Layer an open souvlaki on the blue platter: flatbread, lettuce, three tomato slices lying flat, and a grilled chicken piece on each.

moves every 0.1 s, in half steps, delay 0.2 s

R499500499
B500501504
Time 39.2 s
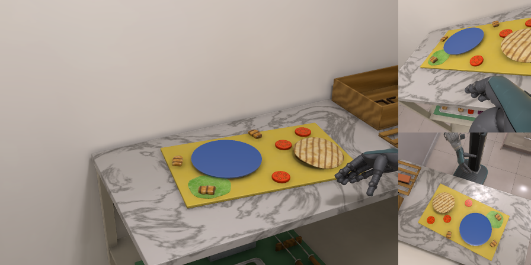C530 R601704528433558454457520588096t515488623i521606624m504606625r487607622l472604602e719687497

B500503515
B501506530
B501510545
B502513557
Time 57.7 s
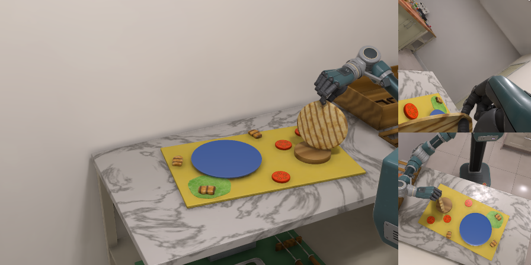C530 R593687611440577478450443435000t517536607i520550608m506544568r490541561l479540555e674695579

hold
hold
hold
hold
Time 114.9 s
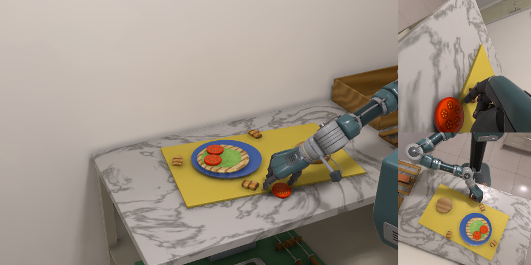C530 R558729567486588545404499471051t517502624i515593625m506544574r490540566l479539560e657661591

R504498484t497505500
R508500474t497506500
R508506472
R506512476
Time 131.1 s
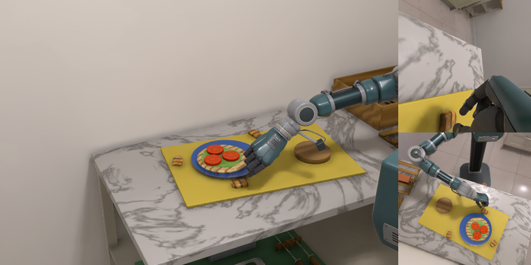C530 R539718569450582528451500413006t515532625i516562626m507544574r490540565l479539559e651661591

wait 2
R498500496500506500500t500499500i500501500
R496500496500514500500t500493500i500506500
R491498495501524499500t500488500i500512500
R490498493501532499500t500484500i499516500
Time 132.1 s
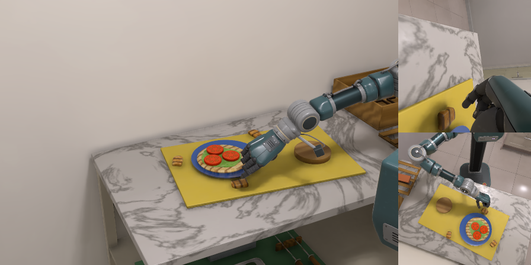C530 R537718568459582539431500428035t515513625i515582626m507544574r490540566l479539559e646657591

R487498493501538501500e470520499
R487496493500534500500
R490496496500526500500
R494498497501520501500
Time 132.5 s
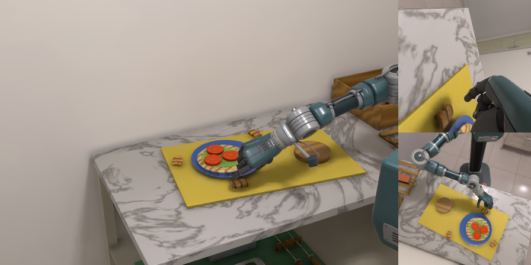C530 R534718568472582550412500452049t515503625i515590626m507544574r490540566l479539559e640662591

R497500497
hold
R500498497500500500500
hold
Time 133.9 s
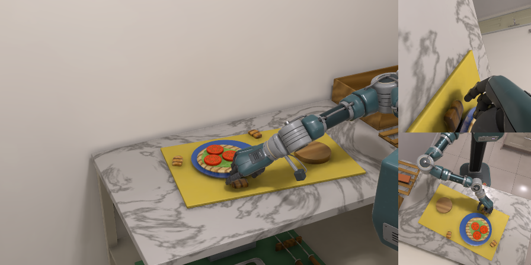C530 R531728571477582553409500460049t515503625i515590626m507544574r490540566l479539559e637670590

R501510499
Rt502506500i501494500m500500499r500501499l500500499
Rt502512500i501489500m500500497r500500497l500500497
Rt502513500i501488500l501500497
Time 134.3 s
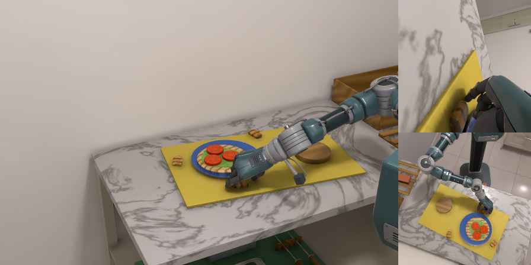C530 R531729571476581553409500460049t513503624i514589626m507544574r490540566l479539559e636670590

R501504501t502511500i501491500m500500497r500500497
R503498500t503508500i502492500m500500497r500500497l501501497
R503498500t503508500i502492500m500500497
Rt502507500i501492500m500500497r500500497
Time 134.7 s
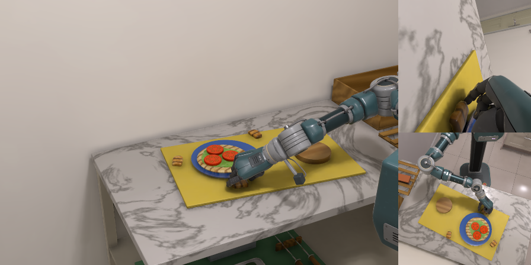C530 R531729571476582553409500459037t513512624i515582625m507544570r491540562l479539556e636670590

Rt502507499i501492499m500500497r500500497l500501498
Rt501506499i500493499m500500497r499501498
R500490497t501507499i500493499m500500497
R500478497r499501499l500501499
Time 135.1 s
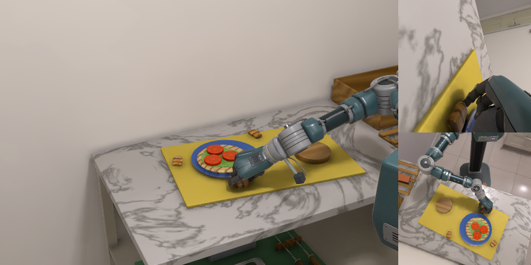C530 R531729571476582553409500459030t514516624i515578625m507544566r491540559l479540553e637670590

R500460497i501493500r500501499e503472503
R500452497t501507500e503466503
R500456497e501470501
R500466497
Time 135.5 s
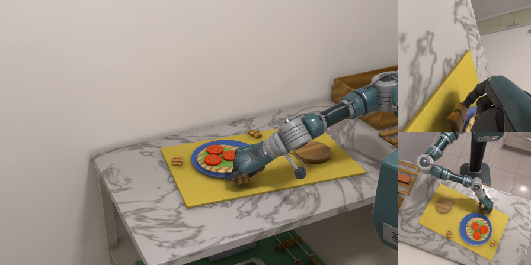C530 R531722571476582553409500460029t515517624i515577625m507544565r490541558l479541552e637665590

R500482497
R500492497
hold
hold
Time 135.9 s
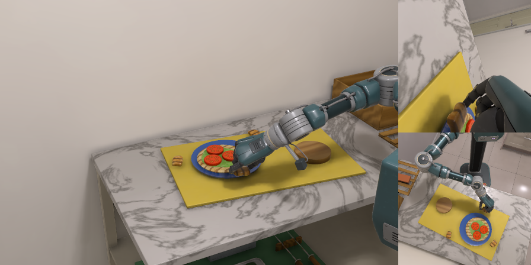C530 R531718571476582553409500460028t515517624i515577626m507544565r490541558l479541552e637662590

R496488507500496500500
R491478521500492500500t499506499r500501500
R481480549500484500500
R473490569499476499500
R469496579499472499500
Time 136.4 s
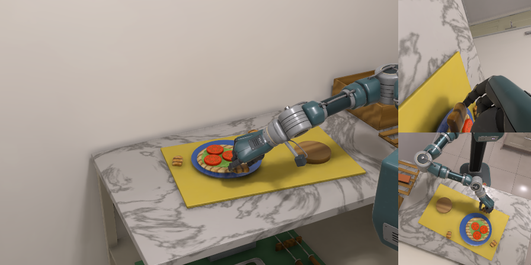C530 R530715574474582551410500456028t515517624i515577626m507544565r490542558l479541552e638659590

R467496579500472500500
R467498579501474501500
R465498580501472501500
R465500580501470501500e464568494
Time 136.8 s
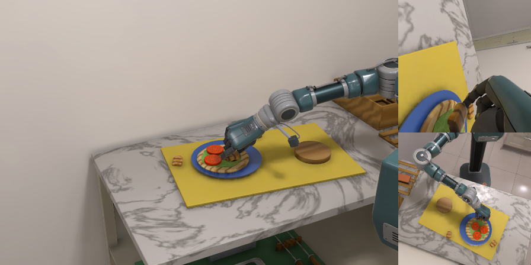C530 R523714591466582545420500440028t514517624i515577626m507544565r490542558l479541552e636657590

R464500582501470501500
R471508569501474501500
R483520541501484501500
R493534516501492501500
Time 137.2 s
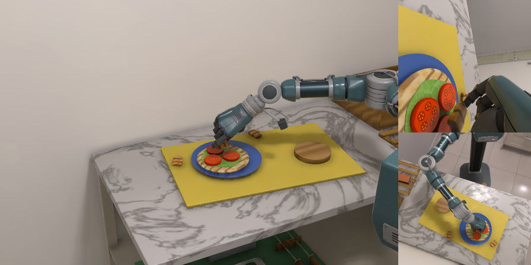C530 R516715608457582538434500425028t514517624i515577626m507544565r490542558l479541552e627669588

R500532503
R501522499t500504500i500496500
R500510497t500501500i500499500
Rt500499500i500501500
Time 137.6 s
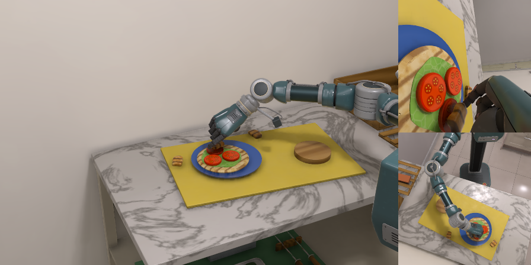C530 R514722612454582535438499421029t514517624i515577626m507544565r490542558l479541552e624674587

R500498497t500498500i500502500
Rt500498500i500502500
Rt500497500i500502500
Rt500495500i500504500m500500503r500500502l500499502
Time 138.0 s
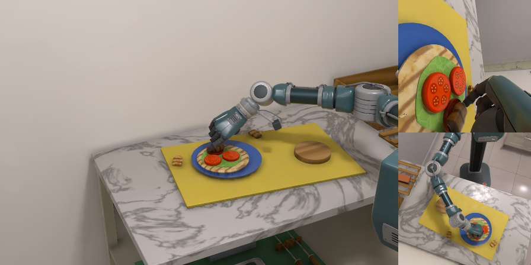C530 R514722612454582535438499422031t514515624i515579626m507544565r490542558l479541552e624674586

Rt501496500m500500506r500498503l500500503
Rm500499507r500497504l500499503
Rm500500506r500497504
R500492497l500500502
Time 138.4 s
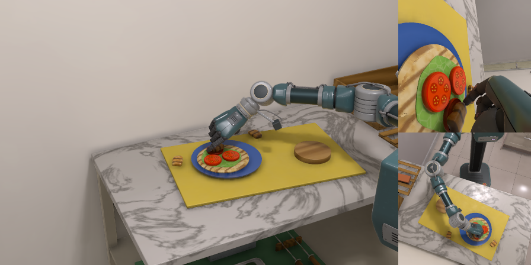C530 R514722612454582535438500422038t514511624i515583626m507544569r490541560l478541554e624674586

R500478497m500500502r500500502l501498503
R501466496
R501464496r500501501l500499503
R501470496r500501501
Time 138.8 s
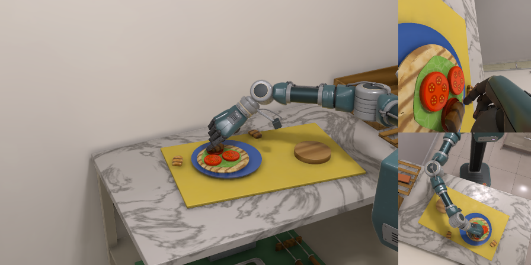C530 R514719613454582536438499422038t515510624i515583626m507543574r490539564l479539557e624672587

R500482497r500501501
Rr500501501
Rr500500501
hold
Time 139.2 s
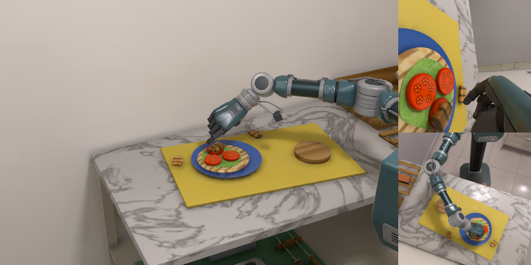C530 R514714613454582536438499422038t515510624i515583626m507543574r490540565l478539559e625670587

R504500498t501504500i500497500
R516500507500504500500i500498500e510494504
R532498522500508500500t500501500i500500499
R552498538500512500500t500501500i500499500
R566500549500512500500t500506499i500493499m500500499r500501499l501500499
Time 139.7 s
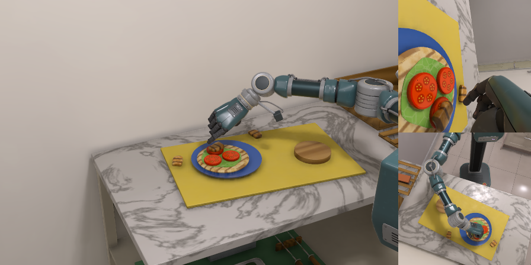C530 R516715614455582536437499423034t515513624i515581626m507543574r490540566l478539560e628669588

R575500558500514500500t500501500i500499500m500500501r499500500l501500500
R576502559500516500500i499500500e560500507
R579504559500516500500i500502500r500500501e558496506
R575506558501516499500
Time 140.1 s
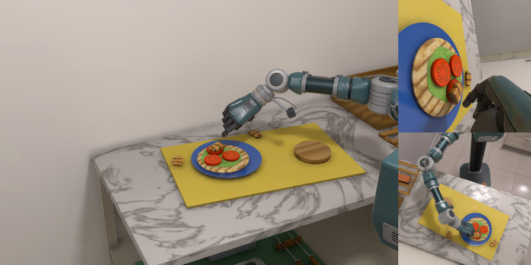C530 R530715625459582540429499429030t515516624i515578625m507543574r490540565l479539559e640670590

R571510553501514499500
R561512547500510500500
R546510533500506500500
R529506519500504500500
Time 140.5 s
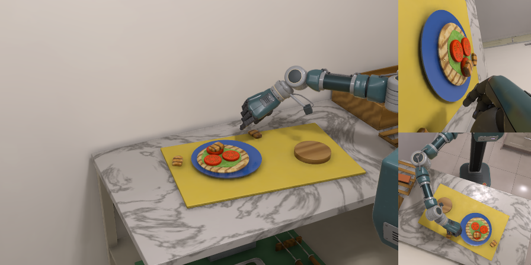C530 R547717639463582545422499437032t515514624i515579625m507543575r490540566l479539559e650670590

hold
hold
hold
R500498497
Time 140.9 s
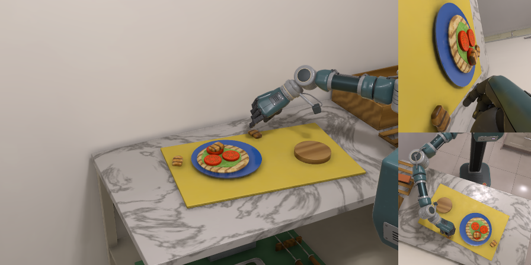C530 R551718642464582545421499439032t515514624i515579625m507543575r490540566l479539559e652671590

hold
hold
hold
R500496497
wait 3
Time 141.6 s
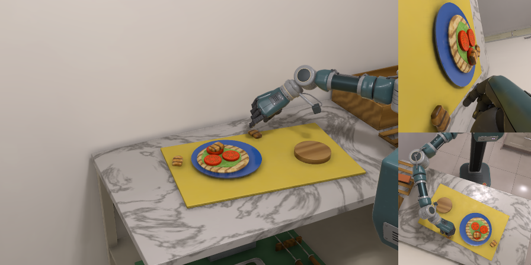C530 R551718642464582545421499439032t515514624i515579625m507543575r490540566l479539559e652671590

R499514501500498500500
R497528506500494500500
R496540507500492500500
R496538504500492500500
R499536501e480514498
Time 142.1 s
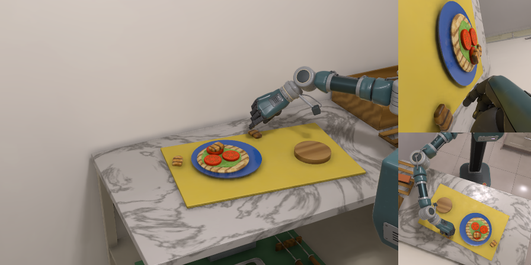C530 R550723643463582544423499436032t515514624i515579625m507543575r490540566l479539559e649674590

R500528497
R500514497
hold
hold
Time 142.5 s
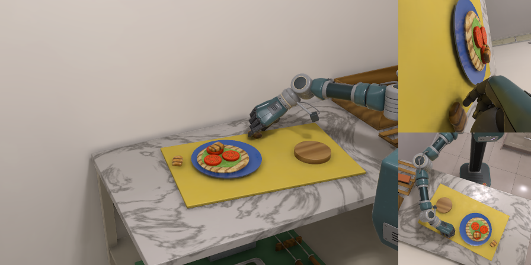C530 R550729644462582543424499435032t515514624i515579625m507543575r490540566l479539560e647676590

Rt501503500i500498500
Rt501509500i500492500
Rt501513500i500488500
Ri500489500
Rt501511500i500489500
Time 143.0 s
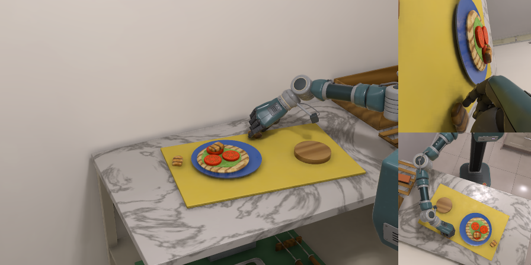C530 R550729644462582543424500435027t514517624i515574625m507543575r490540566l479539559e647676590

Rt501507500i500498500
Rt502504499i501497499m500500499r500500499
Rt502507498i501494498m500500497r500500497l500500498
Rl500500497
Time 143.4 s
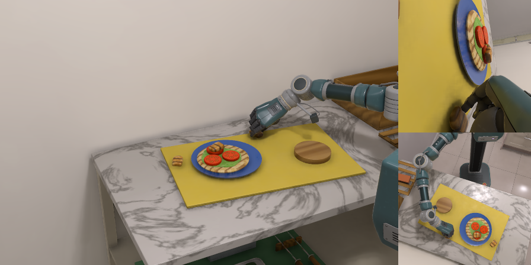C530 R550729644462582543424500435017t514524625i515568626m507543575r490540566l479539559e647676590

Rt502509498i501491498m500500497r500500497
R501498496m500500497r500500497l501500497
R500488497i501492499m500500497r500500497
R500476497t502507499i501494499m500500497r500500497l501501498
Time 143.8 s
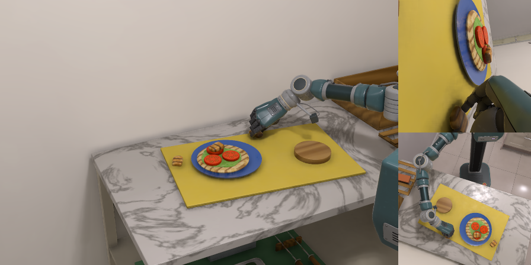C530 R550729644462582543424499435016t514524624i515566625m507543571r490540562l479539556e647676590

R500460497t500506499i500496499m500500497r499501498l500501499
R501452496i500495499
R503452497r500501500
R501464499t501505499m500500501
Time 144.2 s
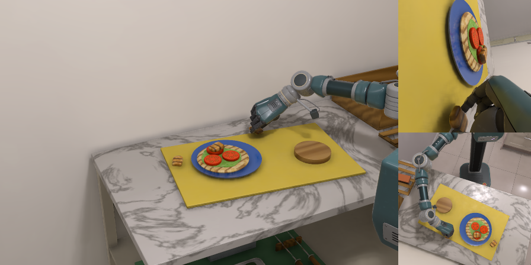C530 R550722644462582543424499435016t514524624i515567625m507544567r490541559l479540554e648673590

R500480497
R498492496
hold
hold
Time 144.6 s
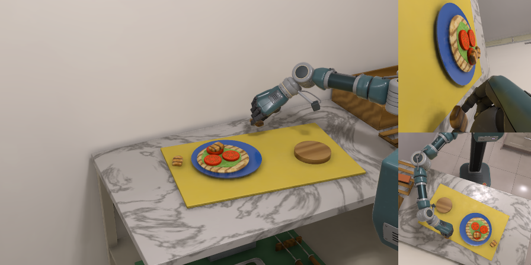C530 R550718644462582543424499435016t515524624i515567626m507543568r491541560l479540554e648672590

R493486487
R482476472500496500500
R465478450500492500500e489488500
R447488431501488499500t499505499r499500501e479492499
R437494418501486499500e472498498
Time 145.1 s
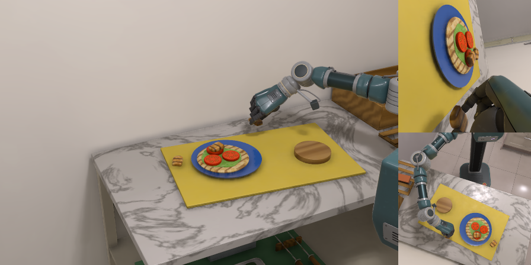C530 R548715640461582542425499433016t515524624i515567626m507543568r491541560l479540554e647670591

R436498414500486500500e469498498
R436498411499486501500
R434498413500486500500
R434498413500486500500
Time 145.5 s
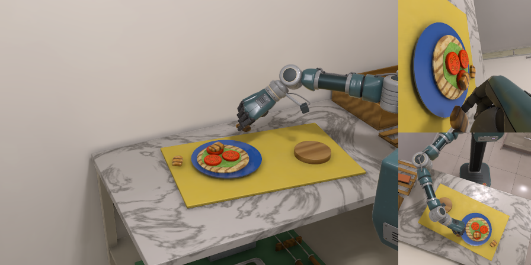C530 R534714624458582539432500427016t514524624i515567626m507543568r490541560l479540554e641669590

R434498413500486500500e450500491
R437498415499486501500e449500490
R441500419499486501500e447500489
R459518442500490500500
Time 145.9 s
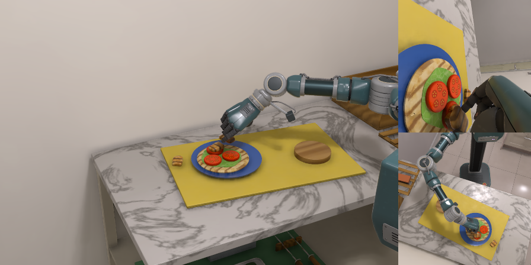C530 R520714606454582534440500420016t514524624i515567626m507543568r490541560l479540554e631669589

R477532467
R493536487
R498528496t500504500i501495499
R501514499t500501500i500498500
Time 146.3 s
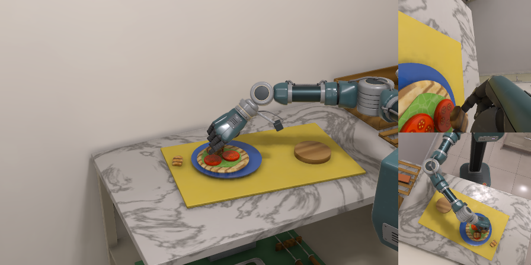C530 R512719596452582531445499417016t514524624i515567626m507543568r490541560l479540554e625671587

Rt500499500i500501500
Ri500502500
Rt500498500i500502500
Rt500498500i500502500
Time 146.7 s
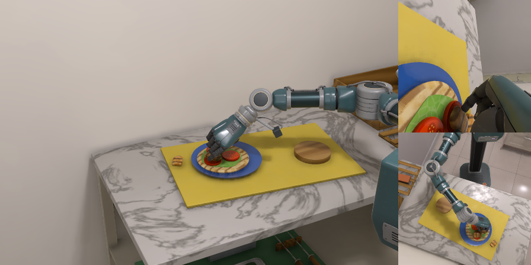C530 R512722596452582531444499417018t513523625i515568626m507543568r490541560l479540554e625673587

Rt500495500i500506500m500500501r500500501l500500501
Rt501497500m500500502r500500502l500500502
Ri500503500m499500505r500499503
Rt501500500r500499503l500500502
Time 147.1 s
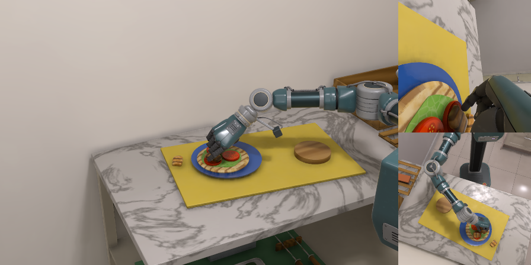C530 R512722596452582531444499417024t513520625i515573626m507544568r490541561l479540555e625673587

R500498497t501500500m500500504r500500502
R500484497m500500502r500500502l500500502
R500470497r500500502
R501462496
